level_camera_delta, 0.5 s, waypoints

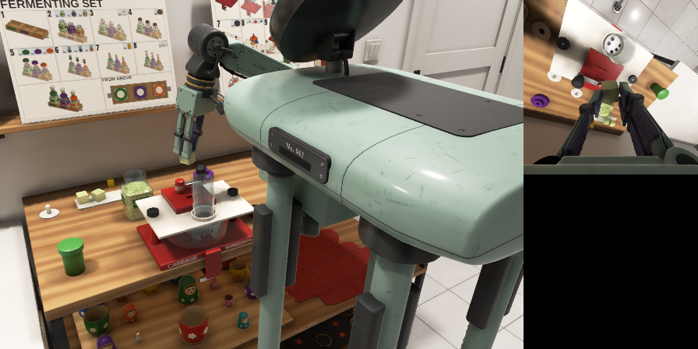R -164 380 914, -22 98 -2, -48 -12 -87, 27. Base. Camera 632, 1 44 90, 100 -3 0

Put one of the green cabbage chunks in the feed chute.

R545510454499469504474
